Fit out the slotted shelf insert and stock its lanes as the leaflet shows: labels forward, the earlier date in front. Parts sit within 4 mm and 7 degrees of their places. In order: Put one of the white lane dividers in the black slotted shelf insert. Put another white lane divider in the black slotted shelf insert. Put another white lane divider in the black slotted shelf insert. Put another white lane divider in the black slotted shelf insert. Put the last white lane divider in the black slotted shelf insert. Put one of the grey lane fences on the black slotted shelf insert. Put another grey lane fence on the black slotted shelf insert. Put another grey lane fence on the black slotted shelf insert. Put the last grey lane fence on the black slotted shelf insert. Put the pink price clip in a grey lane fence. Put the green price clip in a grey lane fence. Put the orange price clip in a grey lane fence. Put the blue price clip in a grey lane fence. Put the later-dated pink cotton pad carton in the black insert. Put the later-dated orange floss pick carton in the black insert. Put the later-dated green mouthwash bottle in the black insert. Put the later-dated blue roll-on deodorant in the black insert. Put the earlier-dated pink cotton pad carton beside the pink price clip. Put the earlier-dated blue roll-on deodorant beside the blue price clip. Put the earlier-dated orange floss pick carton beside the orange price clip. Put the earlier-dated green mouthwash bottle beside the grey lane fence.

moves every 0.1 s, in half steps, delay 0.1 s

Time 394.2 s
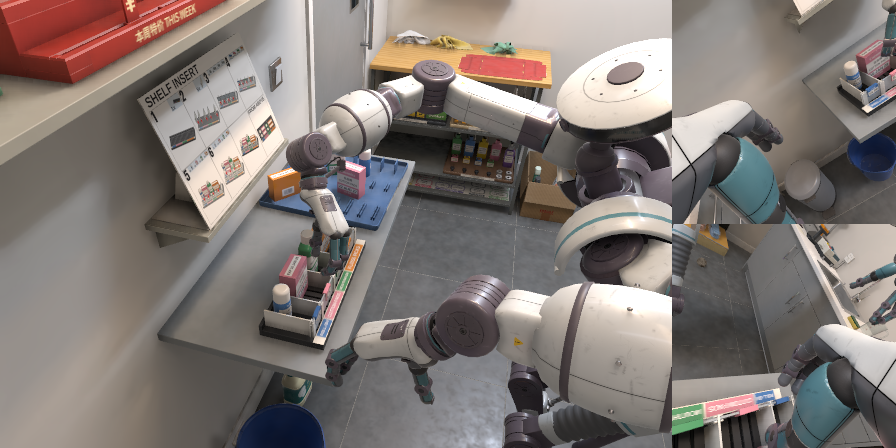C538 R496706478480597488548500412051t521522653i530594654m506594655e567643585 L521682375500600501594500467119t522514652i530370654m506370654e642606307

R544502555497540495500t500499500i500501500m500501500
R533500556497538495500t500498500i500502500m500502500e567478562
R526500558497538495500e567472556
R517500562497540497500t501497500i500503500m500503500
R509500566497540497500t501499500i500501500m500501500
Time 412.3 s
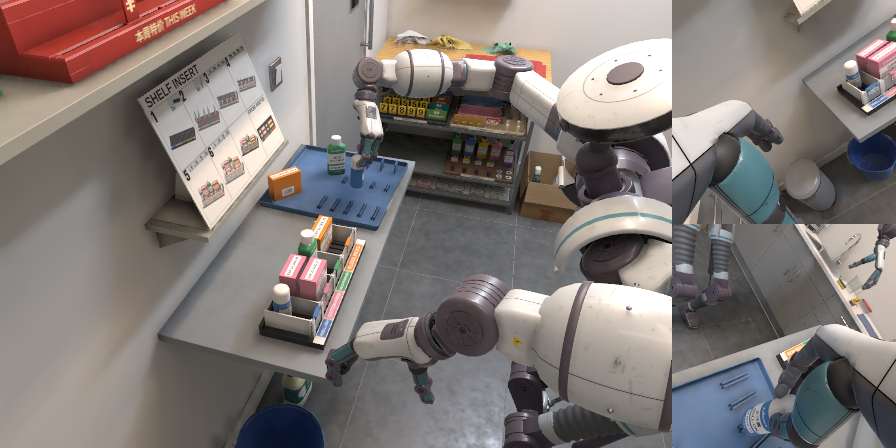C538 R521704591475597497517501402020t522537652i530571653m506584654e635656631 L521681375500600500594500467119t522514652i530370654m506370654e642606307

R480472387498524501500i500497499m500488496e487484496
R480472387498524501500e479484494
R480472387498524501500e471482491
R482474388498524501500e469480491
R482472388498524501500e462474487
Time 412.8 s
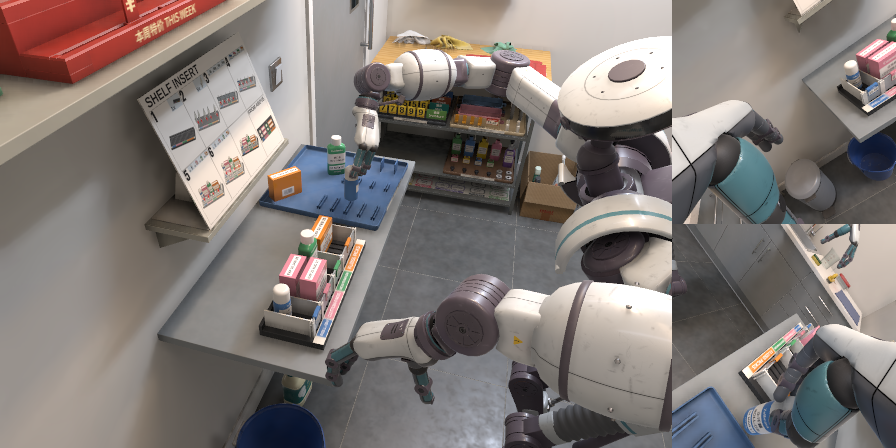C538 R516697563475597502496501400016t523539652i530567652m505584655e630652630 L521682375500600500594500467119t522514652i530370654m506370654e642606307

R484472388498524501500t498512497m501487496e458472485 Le502504501
R482470388499524504500e455470482
R484476387499524502500e450468479
R482468388499526502500e440456469
R480474387498526501500e436452464
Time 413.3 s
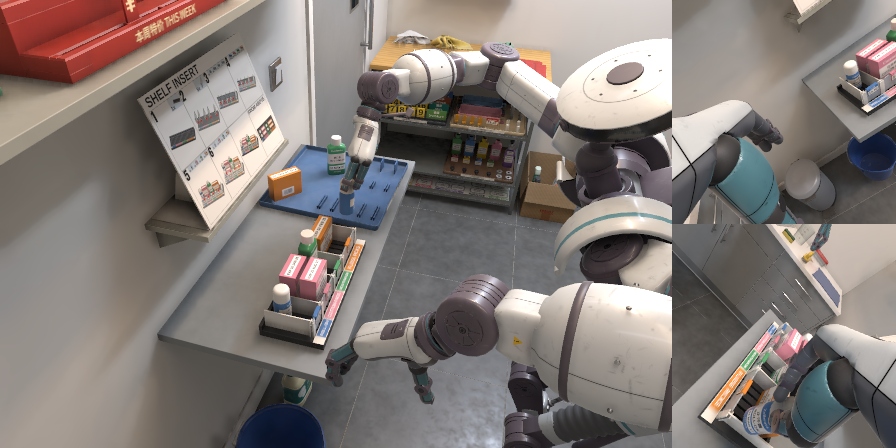C538 R513690536475597507475501403016t523539652i530567651m505583655e619644625 L521681375500600500594500467119t522514652i530370654m506370654e642606307

R475478388498524501500e431452458
R472478387499524502500t497513496i500498500m502487495e425448450
R467482388499526502500e421448443
R462486390499526502500e416452433
R457488393499524502500e418452427
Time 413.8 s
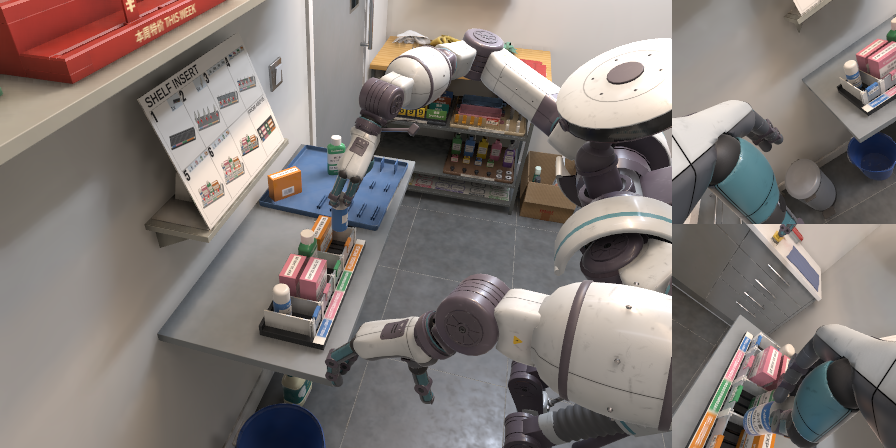C538 R507685508478597512455500411016t523539652i530566652m506583655e601631613 L521682375500600500594500467119t522514652i530370654m506370654e642606307

R453492394499524502500e416454418
R451496393499526502500
R446496394499526504500
R446500396501524504500e419474400
R445502398499524502500e425474396
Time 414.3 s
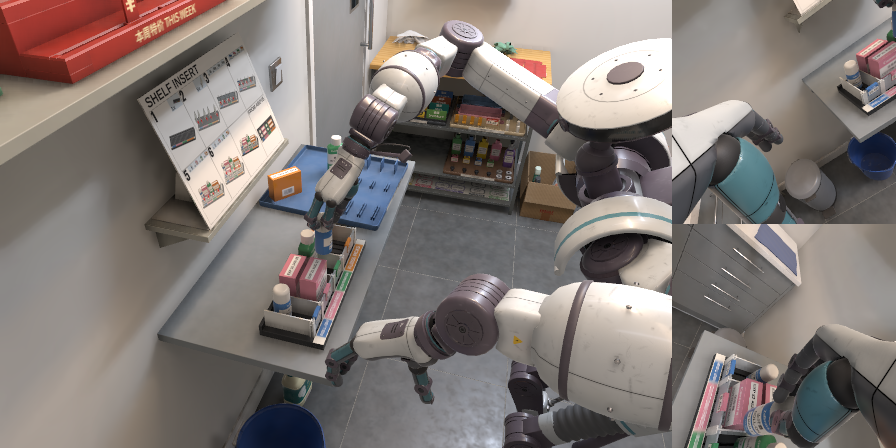C538 R496683482481597516436500423016t522538652i530566652m506583655e580621592 L521681375500600500594500467119t522514652i530370654m506370654e642606307

R447506398499524502500e430478393
R454524411499522504500e439496406
R465544431501516504500e450510424
R477564458501510502500e463524451
R487568479e475530474
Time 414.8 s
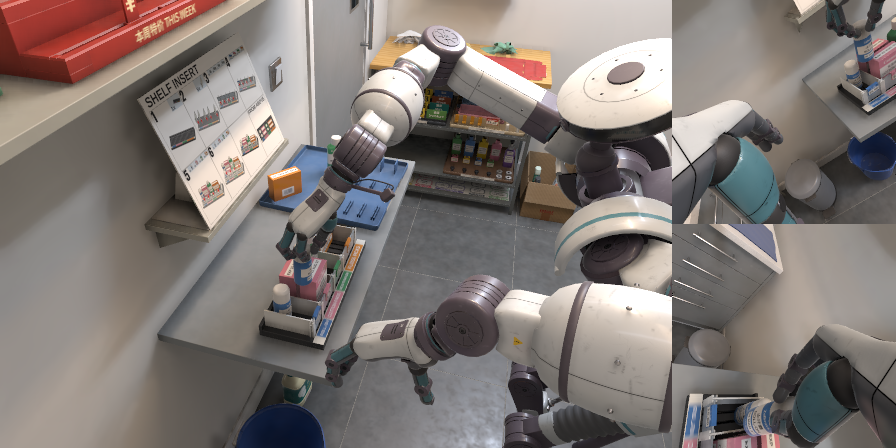C538 R485688459484597519423500436016t522538652i530566652m506583655e564618569 L521682375500600500594500467119t522514652i530370654m506370654e642606307

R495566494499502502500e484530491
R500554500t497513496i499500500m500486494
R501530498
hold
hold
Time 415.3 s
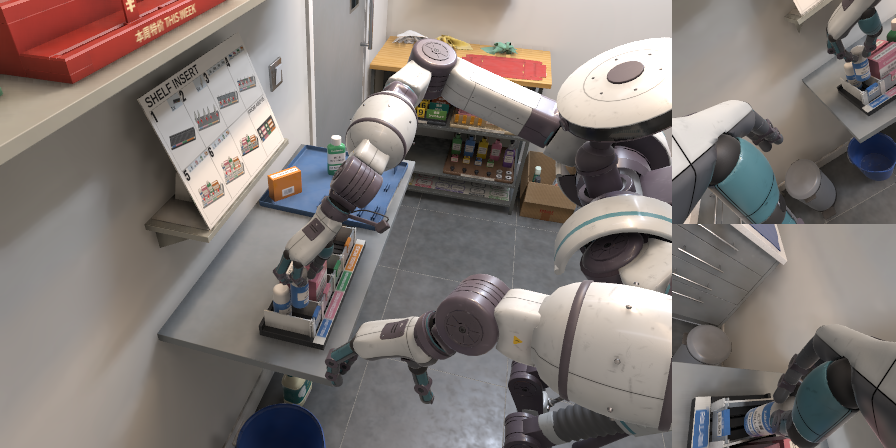C538 R484702456484597519422500438016t522538652i529566652m506583655e560625565 L521682375500600500594500467119t522514652i530370654m506370654e642606307

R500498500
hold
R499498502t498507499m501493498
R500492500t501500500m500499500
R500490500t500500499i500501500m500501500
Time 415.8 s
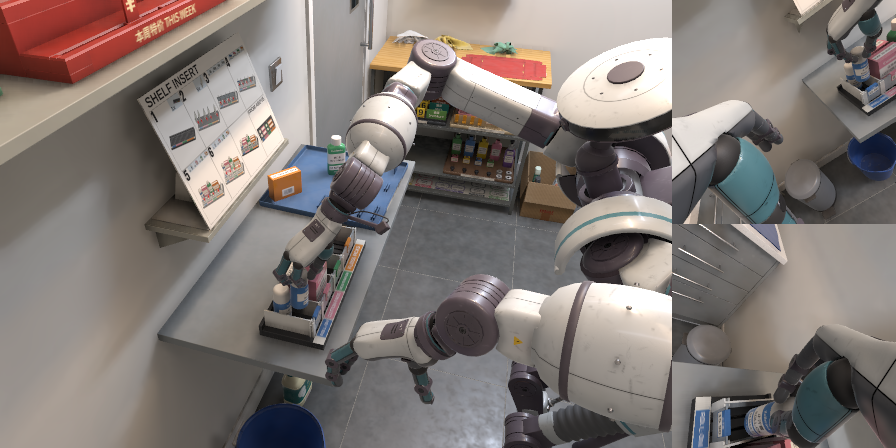C538 R484701456484597519422499438017t521537653i529566652m506583655e560625565 L521682375500600500594500467119t522514652i530370654m506370654e642606307

Rt500500499
Rt500499500i500503501m500501500
Rt500494501i500513502m500504500
Rt500492501i500517502m500506499
Ri501515502m500504500
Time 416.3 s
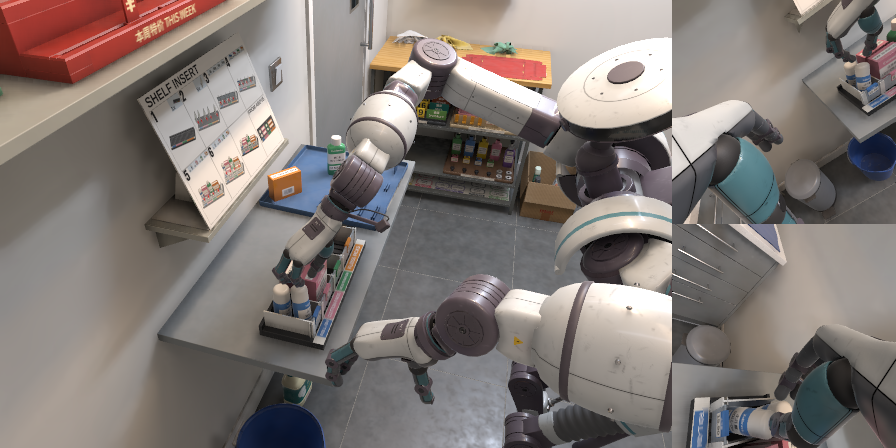C538 R484700456484597519422499438026t522534653i529575653m505586655e560624565 L521682375500600500594500467119t522514652i530370654m506370654e642606307

Rm500501500
Rm500498500
hold
Ri500501500
hold
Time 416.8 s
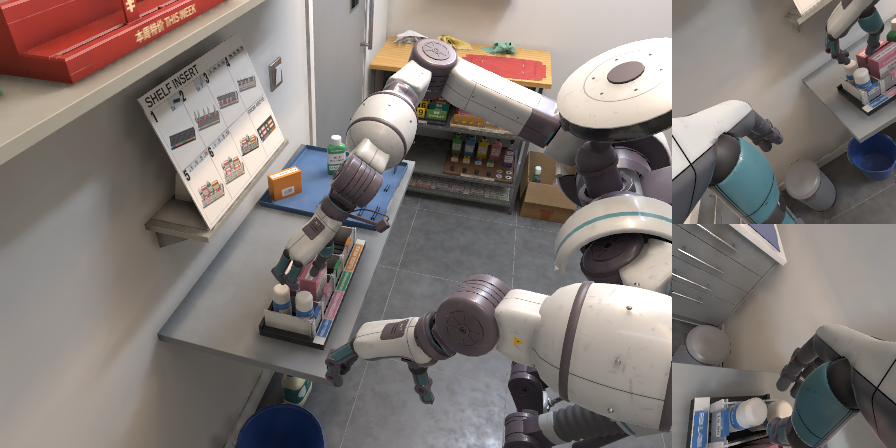C538 R484700456484597519422499438037t522529653i530586655m505587655e560624565 L521682375500600500594500467119t522514652i530370654m506370654e642606307

hold
hold
hold
hold
hold
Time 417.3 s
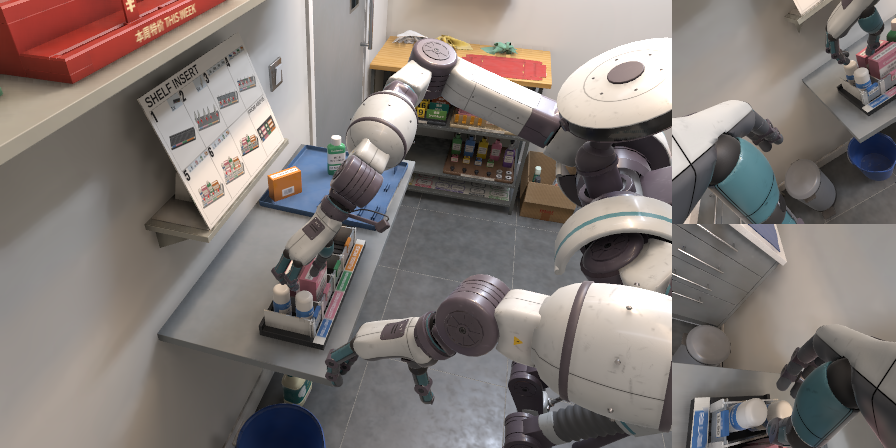C538 R484700456484597519422499438037t522529653i530586655m505587655e560624565 L521682375500600500594500467119t522514652i530370654m506370654e642606307

hold
R500480500
R500462500496502499500t500498500i500502500m500502500
R500474500490506493500
R501506498479510485500e501524517
R499530498474512482500t500497500i500503500m500503500
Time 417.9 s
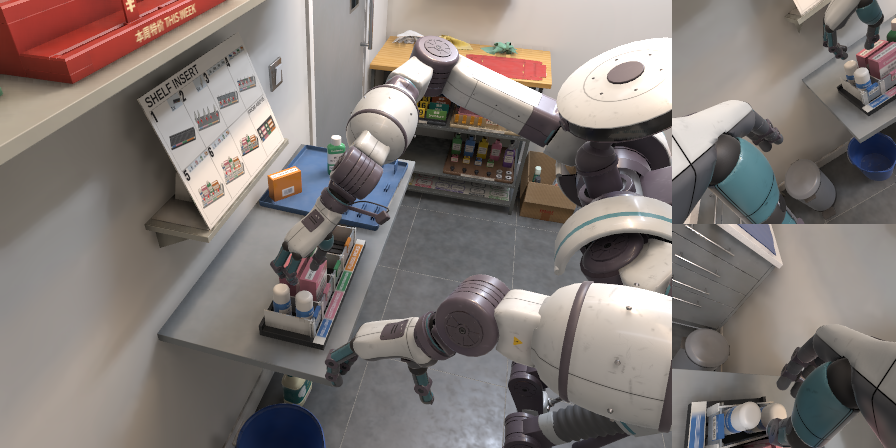C538 R484695456486597517421499439040t521528653i530588655m505588655e561623566 L521681375500600501594500467119t522514652i530370654m506370654e642606307

R498536499474512482500t500499500i500502500m500501500
R498542499481508486500t500497500i500503500m500502500
R500540500488506492500
R501526498
hold
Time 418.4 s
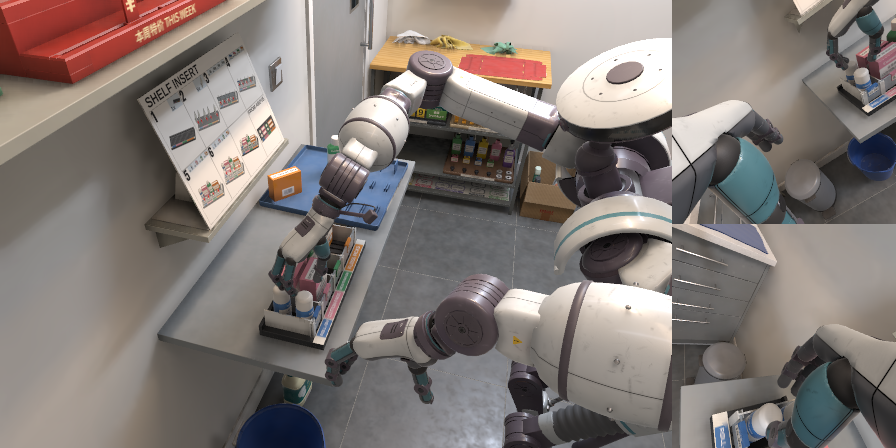C538 R484704455499600500416500446046t521525653i530592655m505591655e560634571 L521682375500600500594500467119t522514652i530370654m506370654e642606307

hold
hold
hold
R500518500500498500500t500501500i500499500e498506499
R502536501500496500500t500502500i500498500m500498500e498516501
R502544501t500503500m500499500e496522501
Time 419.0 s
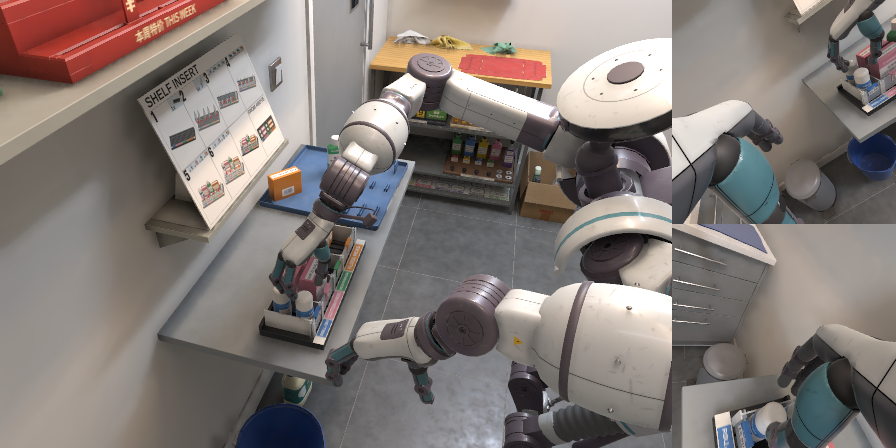C538 R484706455499600500416499446047t521524653i530592655m505591655e560636571 L521681375500600500594500467119t522514652i530370654m506370654e642606307

R500540500t500507499i500495499m501497499e496522501
R498528499t500502500i500497500m500497500e496516499
R500522500t500503500i500495500m500495500e498510499
R500510500t500502500i500496500m500496500
Rt500503500i500495500m500495500
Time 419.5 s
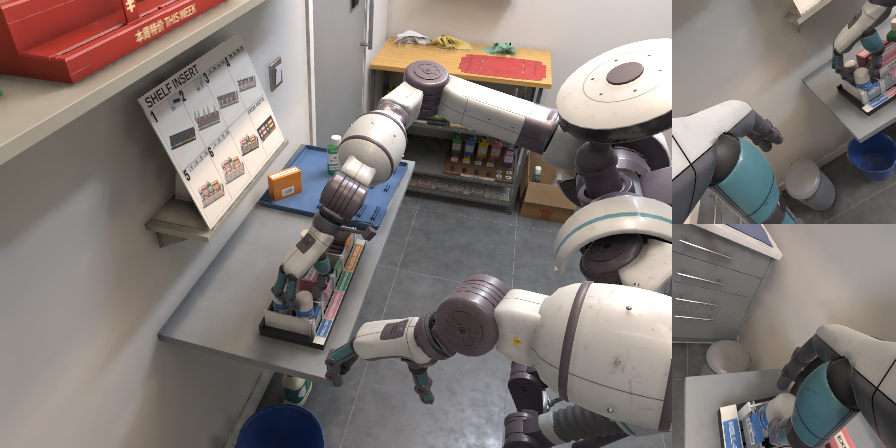C538 R484715455500600500416500445037t521529653i530587655m506587654e559640571 L521682375500600500594500467119t522514652i530370654m506370654e642606307

Rt500503500i500495500m500495500
Rt500498500i500496500m500501500
Ri500495500
Ri500495500m500501500
Ri500495500
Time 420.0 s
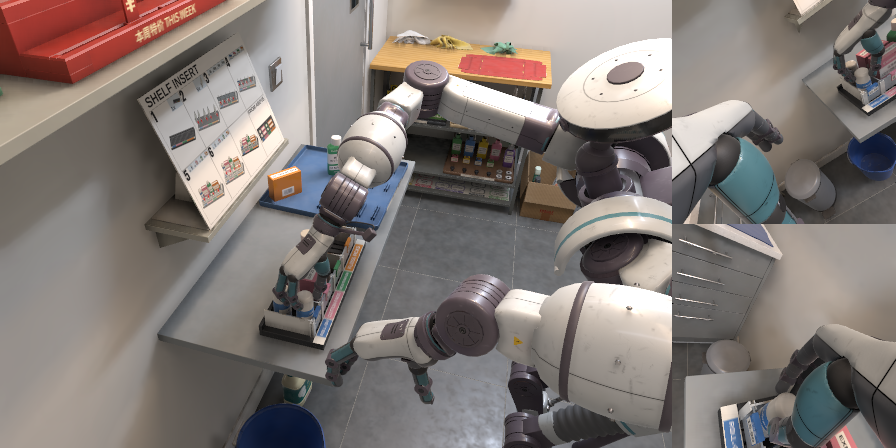C538 R484716455500600499416499445033t521529653i530579655m506585654e559640571 L521682375500600500594500467119t522514652i530370654m506370654e642606307

Rt500502500i500499500m500499500
Rt501507499i500497498m500498499
Rt501509499i500497498m500498499
Ri500495499m500497499
Rt500507499i500495499m500496499
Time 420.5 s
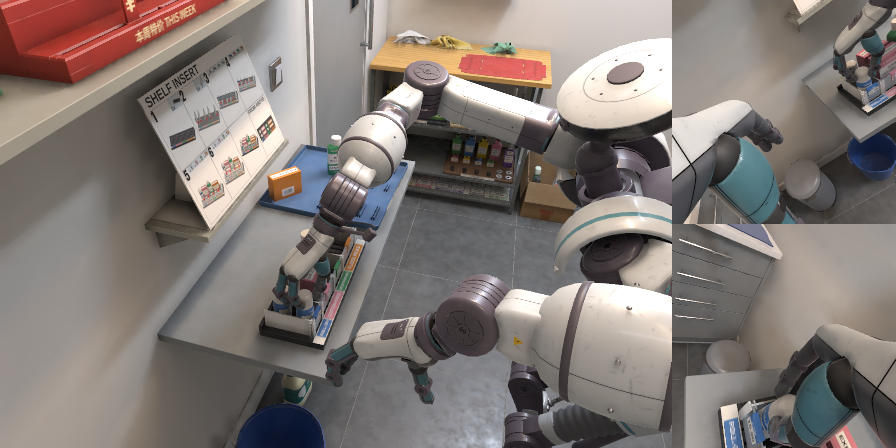C538 R484716455500600499416499445027t522532653i530575654m506584654e559640571 L521682375500600500594500467119t522514652i530370654m506370654e642606307

Rt500508499i499494499
Rt500509498m500496499
R500498500t500512498i499493498m501494499
R500484500
R500464500t501513497i500492498m501493498
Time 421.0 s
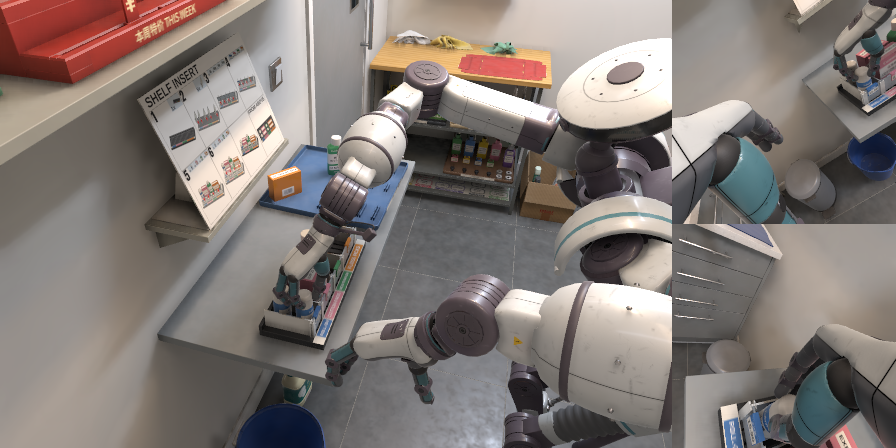C538 R484716455500600499416499445025t521533653i529573654m505583654e559640571 L521682375500600500594500467119t522514652i530370654m506370654e642606307

R499444504500494500500t501514497
R498434508500490500500e512472510
R495440511500488500500t501516496i500491497m500492498e513474512
R495454509498488499500m500492497e510482509
R496476505e502492501
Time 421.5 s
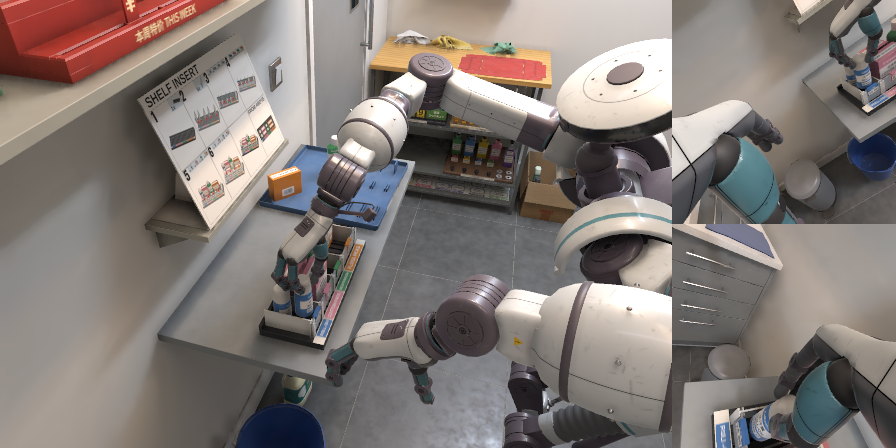C538 R484703456499600499420499441024t521534653i530573654m506583655e561635572 L521682375500600501594500467119t522514652i530370654m506370654e642607307

R497492503t501516496
Rt501518495i499491497m501491497
R500500500
hold
R500498500t500509498i500496499m500495499
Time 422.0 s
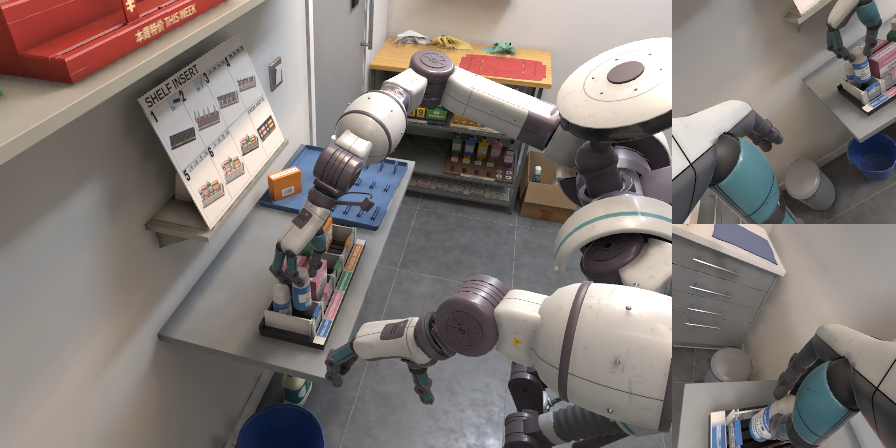C538 R483700457500600499421499438022t521534653i530571654m506583655e562634573 L521682375500600500594500467119t522514652i530370654m506370654e642606307

R500494500t500499500i501500500m500499500
R500492500i500501500m500500499
Rt500499500m500501499
Ri499501500
Rt500498500i500504500m500502500
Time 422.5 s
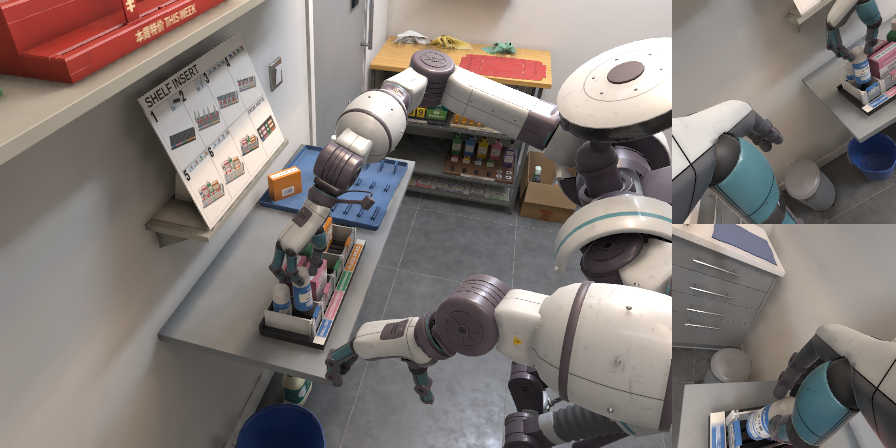C538 R483699457500600499421499438025t521532653i531572654m505584654e562633573 L521682375500600500594500467119t522514652i530370654m506370654e642606307

Rt500495500i500512500m500505500
R500500500t500495500i500514500m500505500
Rt500497500m500503500
Rt501500500m500499500
Rt500501500m500499500
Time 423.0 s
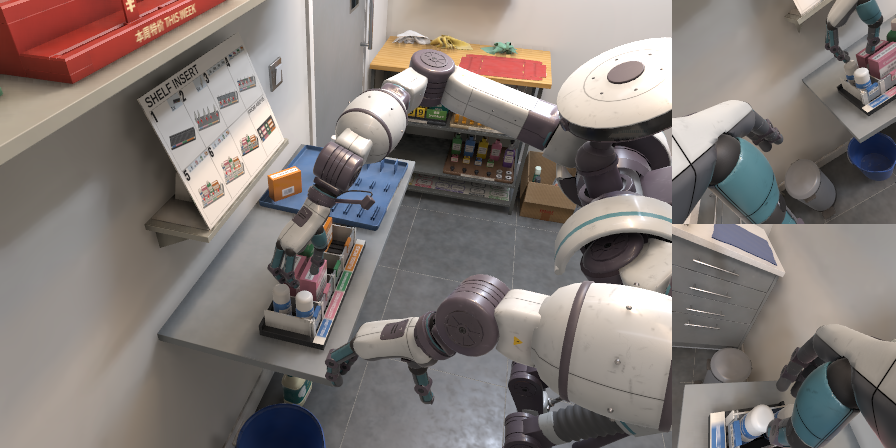C538 R483699457500600499421499438040t521528653i530586654m505589654e562633573 L521682375500600500594500467119t522514652i530370654m506370654e642606307

hold
hold
hold
R500482500
R500470500t500498500i500502500m500502500
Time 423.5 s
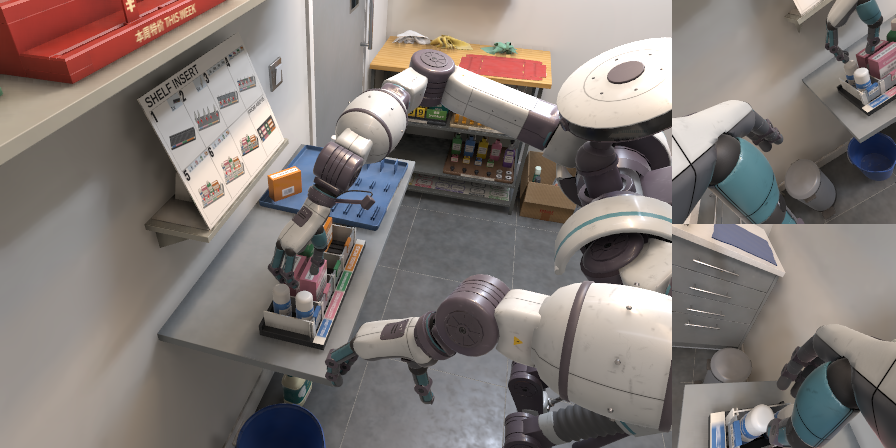C538 R483699457500600499421499438039t521528653i530587654m505588654e562633573 L521682375500600500594500467119t522514652i530370654m506370654e642606307

R503478497500496500500
R506508494500490500500t500498500i500502500
R507532492500486500500t500498500i500503500m500502500
R504544493500488500500t500498500
R504546495501492498500t500498500e494522498
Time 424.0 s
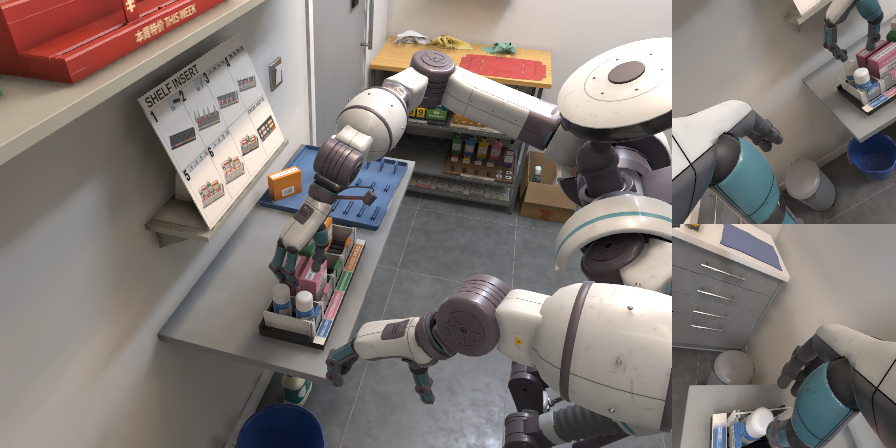C538 R484698456499600499425499434043t521526653i530590654m505590654e562635573 L521681375500600500594500467119t522514652i530370654m506370654e642606307

R503540497500494500500
R501524498
R500508500500500500500
R500500500
hold
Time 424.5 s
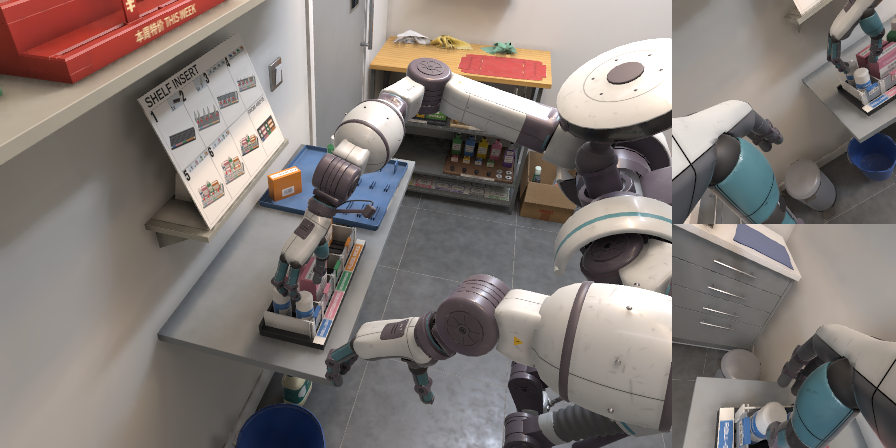C538 R485706455500600499428499431046t521525653i530591654m505591654e560639573 L521681375500600500594500467119t522514652i530370654m506370654e642606307

hold
R500516500500498500500t500501500i500501500
R500534500500496500500t500502500i500500501m500498500
R500544500t500501500i499501500m501500500
R500540500t501504500i499498500m501499500e496518499
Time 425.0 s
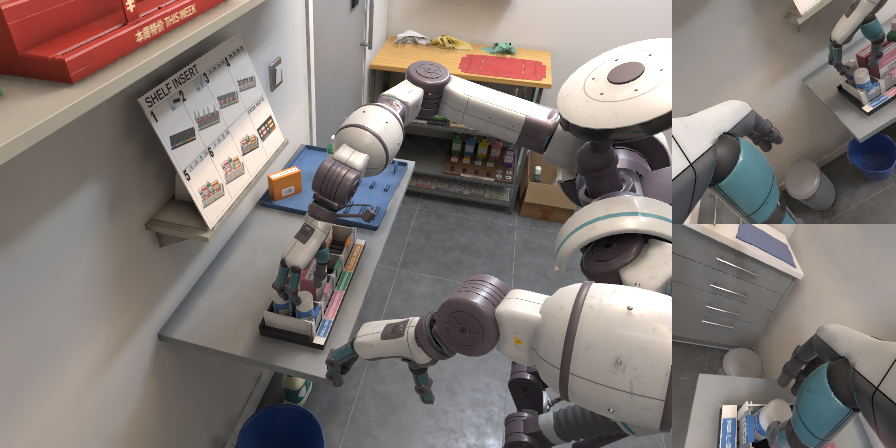C538 R485710455500600499429499430045t521526653i530592655m505590654e560641573 L521682375500600500594500467119t522514652i530370654m506370654e642606307

R500530500t500501500i500498500m500499500e495508494
R501520498t500504500i500496500m500495500
R501508498t500504500i500496500
Ri500495500m500495500
Rt500503500i500496500m500495500
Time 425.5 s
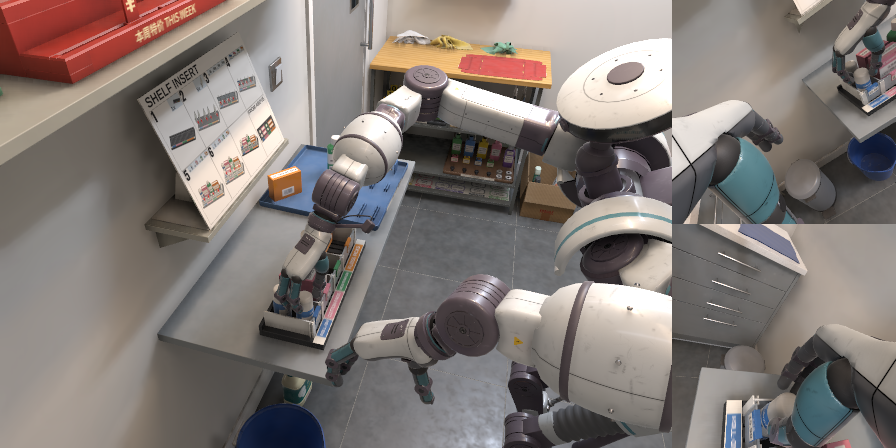C538 R485716455500600499429499430036t521531653i530588654m506586654e559644573 L521682375500600500594500467119t522514652i530370654m506370654e642606307

Rt500503500i500495500m500495500
Rt500499500i500495500m500501500
Ri500495500
Ri500495500
Ri500495500
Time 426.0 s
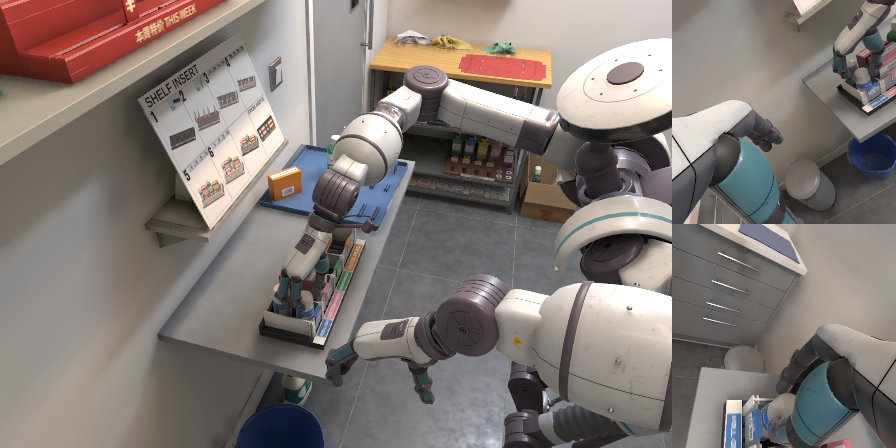C538 R485716455500600499429499430032t522530653i530580655m506585655e559644573 L521682375500600500594500467119t522514652i530370654m506370654e642606307

Ri500495500
Rt500503500i500499500m500499500
Rt500508499i500497499m500497499
Rt501509498
Rt501509498i500494498m500496499
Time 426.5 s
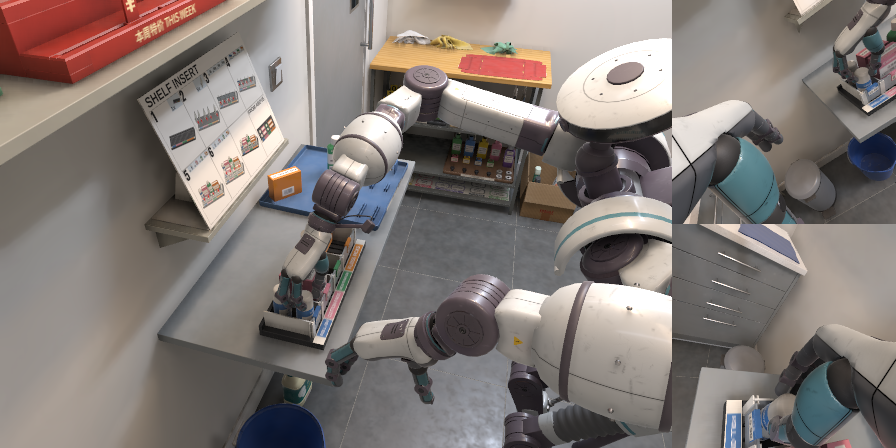C538 R485716455500600499429499430028t521532653i530577655m506584654e559644573 L521682375500600500594500467119t522514652i530370654m506370654e642606307

Rt501509498i500493498m500496499
R500496500t501512498i500491498m500495499
R500482500
R499464502500502500500
R496446505500508500500m500495498
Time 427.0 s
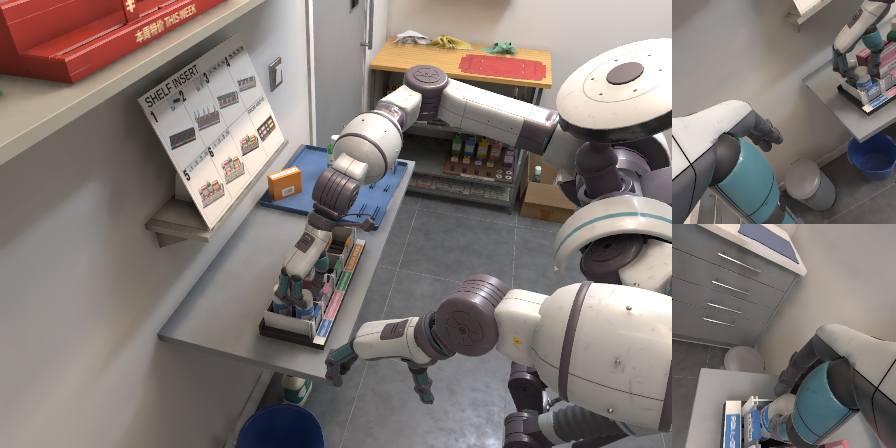C538 R485714455500600499429499430026t522533653i530575655m505584655e560644573 L521682375500600500594500467119t522514652i530370654m506370654e642606307

R493436508500512500500t501512497i499493497m501494498e508458500
R493440508500514500500t501514497i499492497
R493454508502514501500t501516496i499491497m501493498
R496476505t501517496i499490497
R498490501500504500500
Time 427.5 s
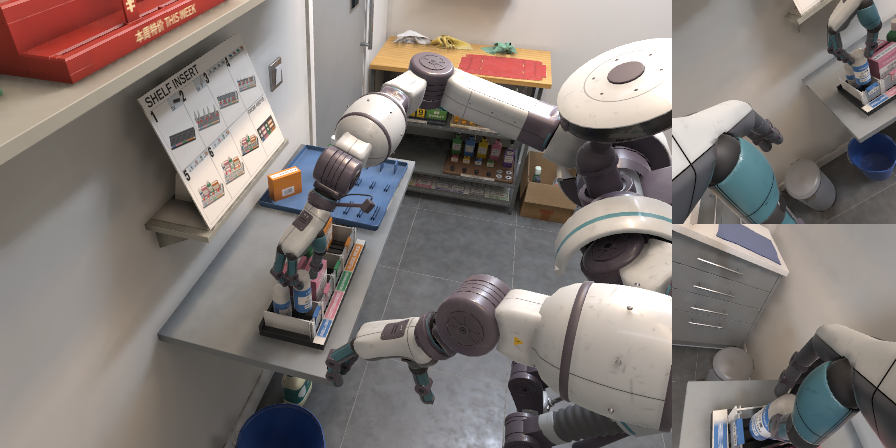C538 R483701457500600499422499437025t521533653i530575654m506584655e561635573 L521682375500600500594500467119t522514652i530370654m506370654e642606307

hold
hold
hold
R502502499501490502500
R503510497501480502500
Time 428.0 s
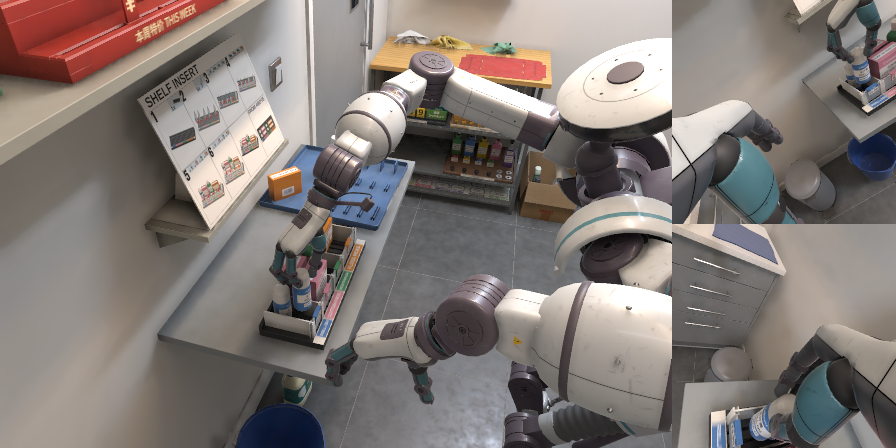C538 R483700457500600499422499438025t521534653i530575654m506584655e561635573 L521682375500600500594500467119t522514652i530370654m506370654e642606307

R503522497502476501500
R501536498502480501500e496526501
R500554500502488501500e496528501
R500562500e496530501
R501554498e496530501
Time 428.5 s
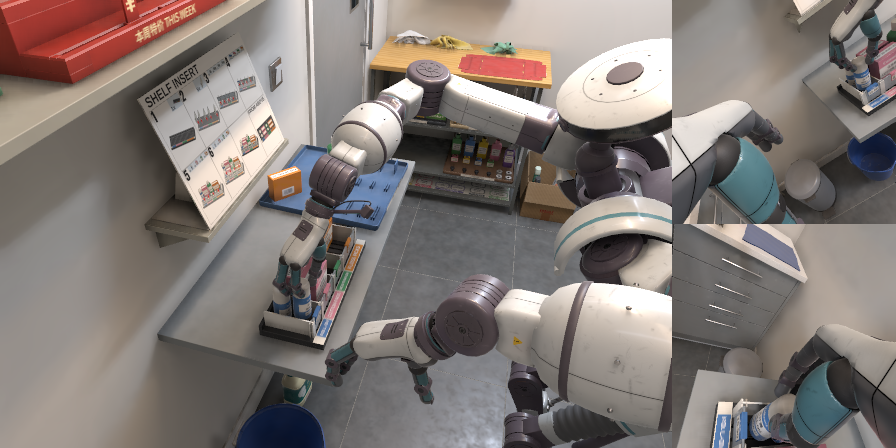C538 R484709456498600501432500426025t521534653i530575654m506584655e560640573 L521682375500600500594500467119t522514652i530370654m506370654e642606307

R501540498t501513497i500493497m500495498e498522501
R502524501t500504499i500498499m500498499e501512504
R500506500t500499500i500501500m500501500e500502500
R500504500
Rt500499500i500501500m500501500
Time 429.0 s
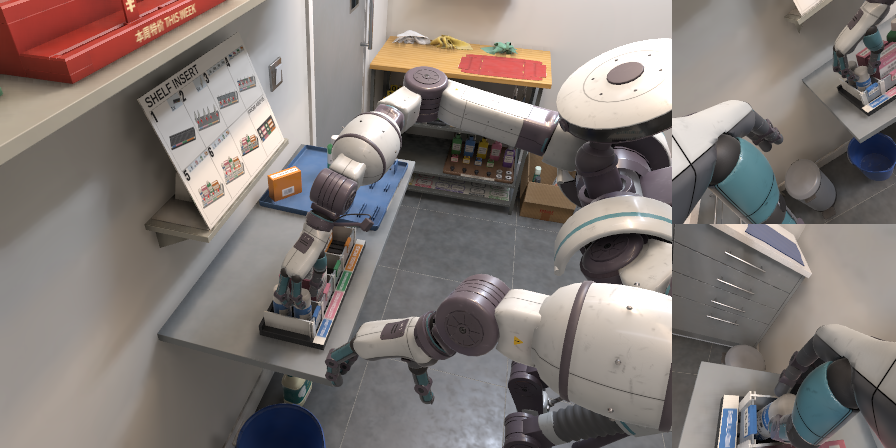C538 R484716456498600501432499426028t521532653i530576654m506585655e560645573 L521681375500600500594500467119t522514652i530370654m506370654e642606307

Rt500499500i500501500m500501500
Rt500497500i500503500m500503500
Rt500493500i500509500m500506500
Rt500495500i500511500
Rt500498500m500502500
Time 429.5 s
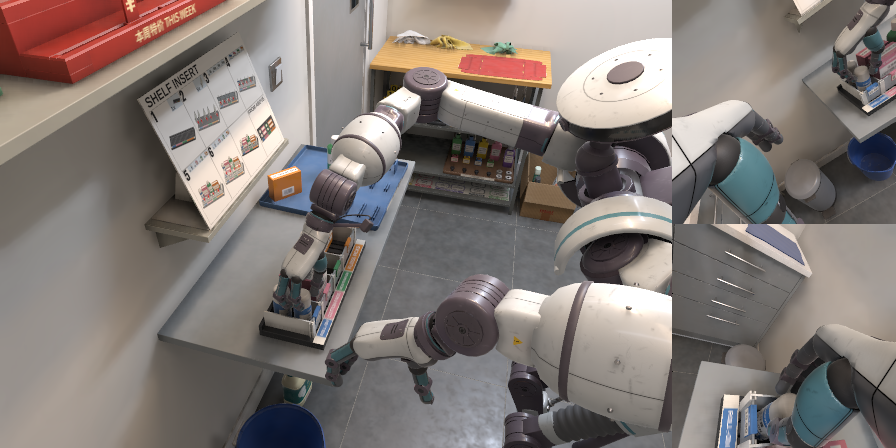C538 R484716456498600501432500426039t521527653i530582654m506590655e559645573 L521682375500600500594500467119t522514652i530370654m506370654e642606307

R500492500t500501500m500499500
R500472500m500498500
R500448500m500498500e506468502
R500430500
R501420504500502500500
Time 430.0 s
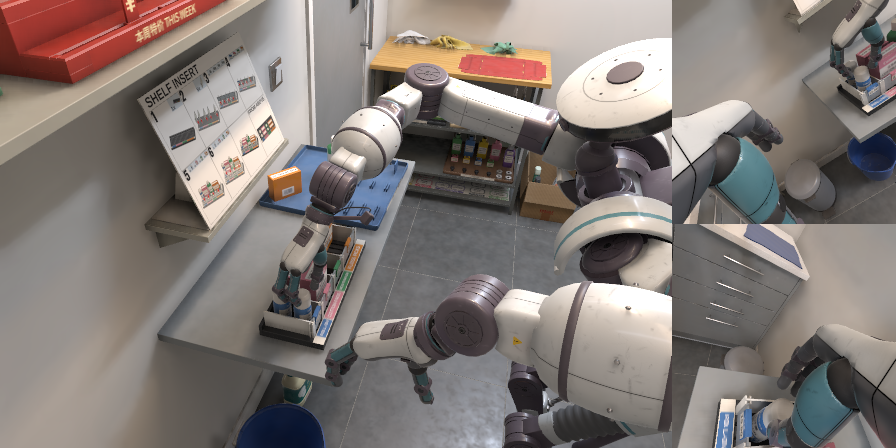C538 R484710456498600501432499426041t521527653i530588654m506589655e560642573 L521682375500600500594500467119t522514652i530370654m506370654e642606307

R502414515500506500500e515458511
R504422537498512499500e527454527
R506448569496524499500e540464548
R509478595494534498500t500499500i500501500m500501500e554476569
R511502610492540500500e560490577
